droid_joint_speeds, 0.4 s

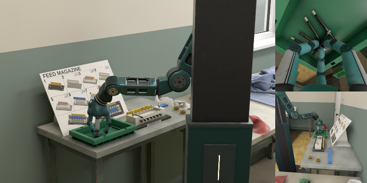R joints -95 19 74 -27 -59 -138, 88 473 29, 2 4 -100, -51 -86 -4, 13, tips 0 -15 153, 14 8 152, -12 7 152. Torso joints 836. Base. Camera -1674 256 707, 96 3 -27, 3 -100 0

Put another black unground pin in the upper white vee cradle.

[0.00, 0.00, 0.00, 0.00, 0.00, 0.00, 1.00, 0.000, 0.017, -0.009, -0.023, -0.014, -0.014, 0.024, -0.013, -0.012, 0.000, 0.000, 0.000, 0.000]
